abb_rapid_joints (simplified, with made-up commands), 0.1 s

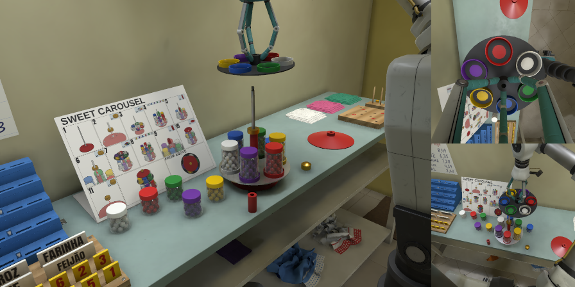R joints 134 29 -105 82 -58 99 79, 521 -71 369, 0 0 -100, -89 46 -1, 21, tips 0 -15 198, 15 9 199, -16 10 199. Torso joints 286. Base. Camera -123 618 527, 71 -58 -41, -65 -76 -6
MoveAbsJ [133.8,28.9,-105.1,82.0,-58.2,99.5,78.5], v10, fine, tool0;
g_MoveTo 21.4;
Set_thumb [0.0,-15.1,197.9];
Set_index [14.6,9.2,198.8];
Set_middle [-15.9,10.3,199.4];
Set_torso [286.3];
Set_base [0.0,0.0,0.0];

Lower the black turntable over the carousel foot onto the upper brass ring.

MoveAbsJ [133.6,26.3,-104.3,86.2,-56.6,96.3,84.8], v300, fine, tool0;
g_MoveTo 29.0;
Set_thumb [0.0,12.0,187.2];
Set_index [-22.2,-8.4,180.7];
Set_middle [24.0,-13.8,177.5];
Set_torso [285.3];
Set_base [0.0,-0.1,0.0];
